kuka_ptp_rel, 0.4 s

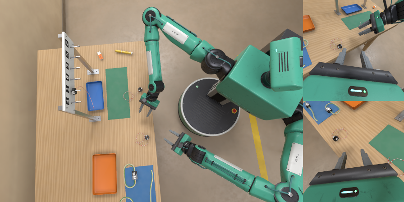R joints 87 97 -111 136 -148 41 59, 472 -417 77, 72 7 -69, 10 -99 0, 46. L joints 109 7 -118 100 124 -11 159, 506 -216 164, 1 -79 -61, -100 -1 0, 46. Torso joints 581. Camera 568 -289 1261, -15 -11 -98, -58 82 0

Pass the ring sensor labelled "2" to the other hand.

R: PTP_REL {A1 -0.40, A2 15.64, A3 -2.92, A4 1.63, A5 2.03, A6 -6.32, A7 -8.61}
L: PTP_REL {A1 -0.27, A2 -0.01, A3 -0.03, A4 -0.13, A5 -0.06, A6 0.01, A7 -0.14}
SET_torso({t1 1.6})
